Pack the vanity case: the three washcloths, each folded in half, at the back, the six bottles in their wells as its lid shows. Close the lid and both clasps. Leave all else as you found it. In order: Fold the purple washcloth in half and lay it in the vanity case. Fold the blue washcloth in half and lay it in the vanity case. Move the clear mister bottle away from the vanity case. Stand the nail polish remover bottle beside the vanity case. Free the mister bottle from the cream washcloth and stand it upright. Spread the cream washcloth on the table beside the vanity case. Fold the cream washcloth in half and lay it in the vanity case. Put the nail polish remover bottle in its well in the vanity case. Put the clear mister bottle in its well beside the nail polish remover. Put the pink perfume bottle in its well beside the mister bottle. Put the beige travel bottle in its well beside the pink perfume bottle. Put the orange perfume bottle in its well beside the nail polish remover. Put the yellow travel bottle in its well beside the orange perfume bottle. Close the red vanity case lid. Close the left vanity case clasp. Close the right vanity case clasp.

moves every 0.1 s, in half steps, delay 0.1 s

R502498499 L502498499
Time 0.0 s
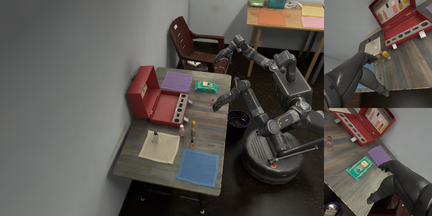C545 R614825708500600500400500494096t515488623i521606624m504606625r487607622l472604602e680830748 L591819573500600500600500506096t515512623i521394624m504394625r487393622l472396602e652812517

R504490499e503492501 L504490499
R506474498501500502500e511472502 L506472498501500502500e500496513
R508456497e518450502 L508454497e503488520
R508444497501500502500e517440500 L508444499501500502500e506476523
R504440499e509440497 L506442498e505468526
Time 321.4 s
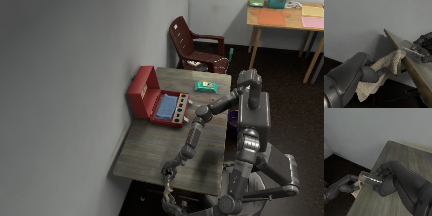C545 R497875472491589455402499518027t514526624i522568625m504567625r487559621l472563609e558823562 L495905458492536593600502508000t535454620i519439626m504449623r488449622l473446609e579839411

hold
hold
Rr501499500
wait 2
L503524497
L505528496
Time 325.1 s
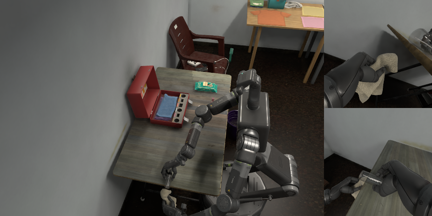C545 R497876472492589455402500518026t514526624i519567625m503567625r487560621l472563609e558823562 L495913456492537592600500508000t534452619i518440626m505451622r488450622l473447609e577843415

Rr500495498
hold
hold
hold
Rm501487495r500497499 Le503506503
Le511514509
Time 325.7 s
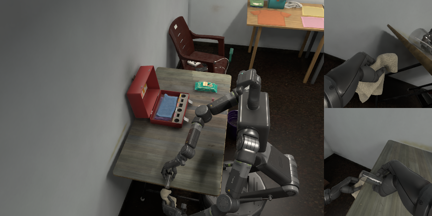C545 R497876472492589455402500518026t514526624i519567625m503567625r487560621l472563609e558823562 L495913457492538592600500508000t534452619i518440626m505451622r488450622l473447609e578843415

Le519522512
Le520526516
Rt504540482r501498499 Le519526517
Le517526519
Le516526522
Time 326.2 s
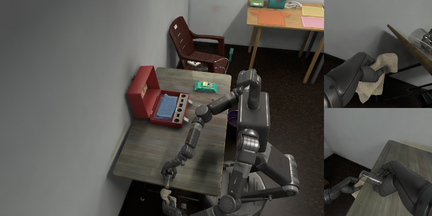C545 R497876472492589455402500518026t514526624i519567625m503567625r487560621l472563609e558823562 L495913457493537592600500508000t534452619i518440626m505451622r488450622l473447609e582848418

Le514526523
Rr500496498 Le513526525
Le512526528
Le510526530
Le507526533
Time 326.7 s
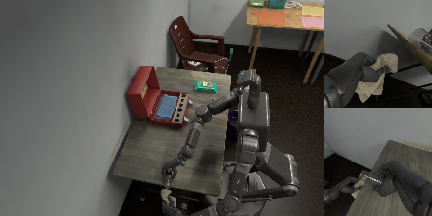C545 R497876472492589455402500518026t514526624i519567625m503567625r487560621l472563609e558823562 L495913457493537592600500508000t534452619i518440626m505451622r488450622l473447609e586855424

Le504526537
Le502524537
Le499522539
Le495520540
L500498500e492518543
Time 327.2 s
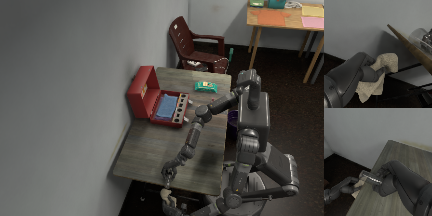C545 R497876473492589455402500518026t514526624i519567625m503567625r487560621l472563609e558823562 L495913457492537592600500508000t534452619i518440626m505451622r488450622l473447609e588861433

Le488518544
Le485514543
R503498501 L499496498e487508530
R503496503503498501500 L500494494e489500510
R505488507506496504500e501504504 L499492484497500499500
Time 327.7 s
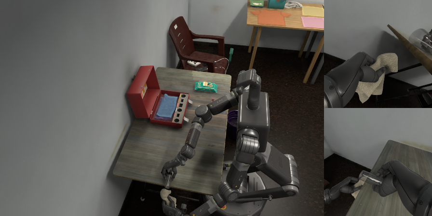C545 R498876472492589455402500517026t514526624i519567625m503567625r487560621l472563609e558823562 L495913456492537592600500508000t534452619i518440626m505451622r488450622l473447609e585866444

R508480510506494506500t503540482m502487494e501504508 L495490472
R510474511509490507500e496498514 L490486459
R511464513510486511500e489486518 L489482449498500501500
R511460513513484512500 L487480443
R513462514513484512500 L487478443496502499500
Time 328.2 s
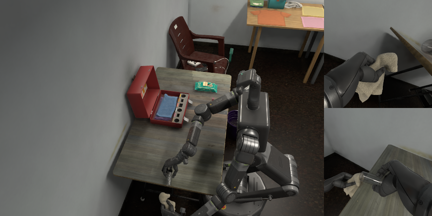C545 R499870475489592461401491508026t514526624i519567625m504567625r487559620l472563609e557821568 L492911446492539592600500508000t534452619i518440626m505451622r488450622l473447609e579861438

R515466514513484512500 L487474451
R515472514513484512500 L489470462496502499500
R515474512515480514500e497498516 L490464472496502499500
R515480512517478518500e499504515 L491456480494502500500
R517486511517480518500e500504513 L492454488494502500500
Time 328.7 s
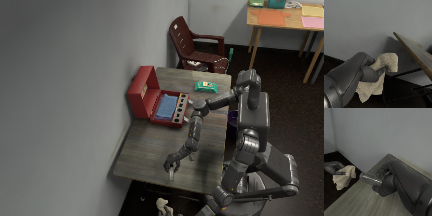C545 R502863479484594470402480492026t514526624i519567625m504567625r487559620l472563609e555819572 L489904435494542591600500507000t534452619i518440626m505451622r488450622l473447609e574855432

R517488511519480517500e502506512 L492452494494502500500
R518490509518478515500e502506512 L492452496496502499500
R518490509516478516500e501504515 L494452494496504499500
R517490511517478518500e503508516 L492452494494504500500
R517490511517480518500e501504515 L492450494494502500500
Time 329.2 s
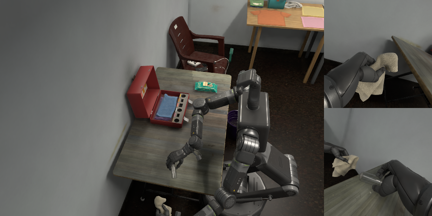C545 R506860482472594482411468468026t514526624i519567625m504567625r487559620l472563609e555820578 L486892432497547588600500504000t534452619i518439626m505451622r488450622l473447609e577854428

R517488511516480516500e500502513 L492452496496502499500
R517488511516480516500e503508514 L492452494496504499500
R516490509517478518500e503504514 L492452496496504499500
R517492511517478518500e501502515 L492450494494502500500
R517490511519480517500e503506514 L492452494494502500500
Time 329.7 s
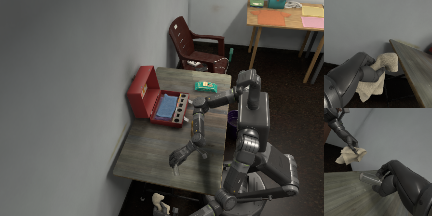C545 R509858484462592490423462448026t514526624i519567625m504567625r487559620l472563609e556821582 L484881431499551586600500501000t534451619i518439626m505451622r488450622l473447609e577852425

R518490511516480516500e505512513 L492452496496504499500
R517490511516478516500e508514516 L492450496496504499500
R517490511517478518500r501498500e503506516 L492452496494502500500
R517492513519480517500e501500516 L490452497494502500500
R519494512518480515500e503506516 L490452501494504502500e463502528
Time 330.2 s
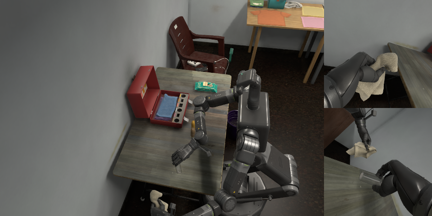C545 R512855487449586495442461428026t514526624i519567625m504567625r487559620l472563609e557823587 L481869429501555583600500499000t534451619i518439626m505451622r488450622l473447609e575848421

R521496512516480516500r500499500e504504518 L490452508494504502500e440514565
R520498514517478518500e500494519 L489458517493504498500e437510568
R522498514517478518500e496484518 L488458521491504499500e444498553
R524502513517480518500i502473490r500501500e495482517 L487458524492504501500e450492545
R525504510517480518500 L487458524492504501500e455486541
